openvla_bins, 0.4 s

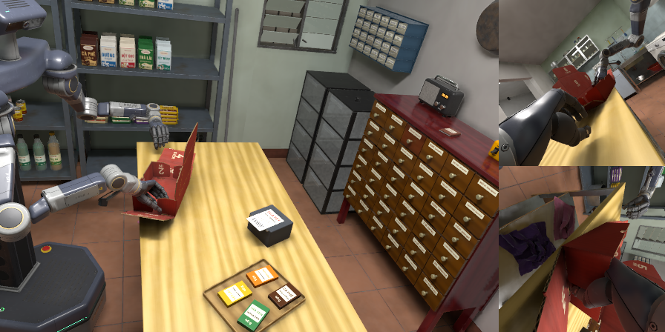R -326 151 1375, 66 68 33, -15 -32 94, 0, tips 22 39 124, 20 51 125, 4 46 122, -11 45 120, -27 49 110. L -424 -94 1717, 15 97 -19, -35 23 91, 17, tips 15 -31 125, 21 -62 125, 4 -63 125, -13 -63 122, -27 -65 109. Base. Camera 1727, 15 -85 -51

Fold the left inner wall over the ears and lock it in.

128 128 128 128 128 128 0 128 128 128 128 127 128 128 128 128 128 128 128 128 128 128 198 142 134 118 141 132 44 128 128 128 128 128 128 128 128 128 128 128 128 128 128 128 128 128 128
